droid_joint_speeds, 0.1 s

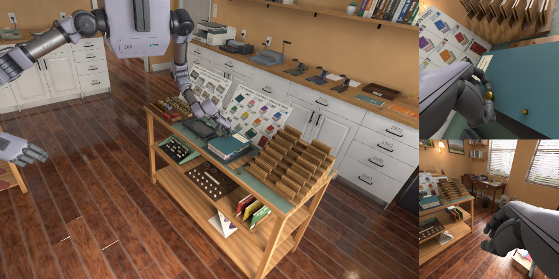R joints 5 65 81 117 -77 -41, 420 -479 307, -19 49 -85, 81 57 15, 14, tips 15 32 125, 22 62 125, 5 61 126, -11 40 66, -27 37 60. L joints -28 9 100 -31 -60 79, 264 403 52, -1 1 -100, -49 -87 0, 6, tips 13 -31 108, 22 -60 109, 5 -44 69, -11 -40 60, -27 -38 55. Torso joints 628. Base. Camera 1247 -357 867, -68 46 -56, 51 86 8

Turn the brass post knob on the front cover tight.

[0.00, 0.00, 0.00, 0.00, 0.00, 0.00, 0.85, 0.000, 0.000, 0.000, 0.000, 0.000, 0.000, 0.000, 0.000, 0.000, 0.000, 0.000, 0.000, 0.000, 0.000, 0.000, -0.40, 0.67, 0.14, 1.27, 1.36, -2.03, 1.00, 0.000, 0.000, 0.000, 0.000, 0.000, 0.000, 0.000, 0.000, -0.010, 0.000, 0.000, 0.000, 0.000, 0.000, 0.000, 0.000, 0.000, 0.000, 0.00]
